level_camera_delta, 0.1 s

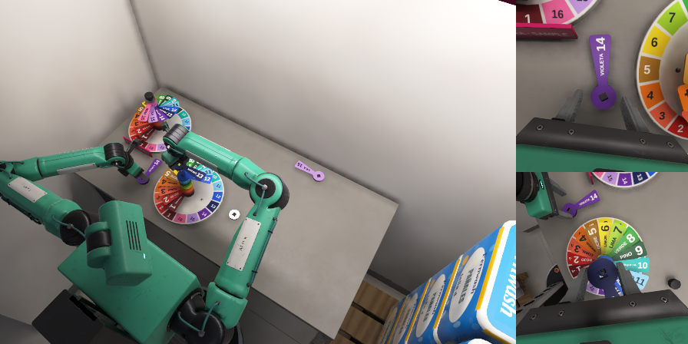R -306 1143 769, -19 97 18, 70 0 71, 48. L -512 1324 837, 16 97 20, 75 1 -66, 64. Base. Camera 1371, 0 84 54, 100 1 0

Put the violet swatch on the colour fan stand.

R502504497500500500494 L502509498500499500500 B500500500
